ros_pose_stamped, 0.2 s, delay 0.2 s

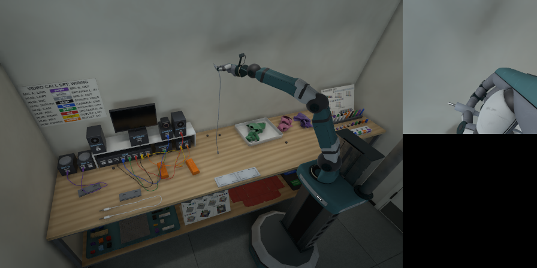R 485 -623 733, 92 -36 -12, -38 -87 -31, 1, tips 18 34 106, 19 55 108, 7 45 62. Base. Camera 1004 485 1282, -29 -70 -66, -94 35 3
pose: {position: {x: 0.4850, y: -0.6230, z: 0.7332}, orientation: {x: 0.703, y: -0.255, z: 0.664, w: 0.017}}
gripper: {position: 0.0009}
thumb: {thumb_x: 0.0177, thumb_y: 0.0344, thumb_z: 0.1062}
index: {index_x: 0.0187, index_y: 0.0552, index_z: 0.1076}
middle: {middle_x: 0.0066, middle_y: 0.0453, middle_z: 0.0622}
base: {forward: 0.0000, left: 0.0000, turn_left: 0.000}

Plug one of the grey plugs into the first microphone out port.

pose: {position: {x: 0.4776, y: -0.5891, z: 0.7941}, orientation: {x: 0.698, y: -0.261, z: 0.667, w: 0.003}}
gripper: {position: 0.0000}
thumb: {thumb_x: 0.0187, thumb_y: 0.0403, thumb_z: 0.1032}
index: {index_x: 0.0204, index_y: 0.0483, index_z: 0.1036}
middle: {middle_x: 0.0065, middle_y: 0.0454, middle_z: 0.0622}
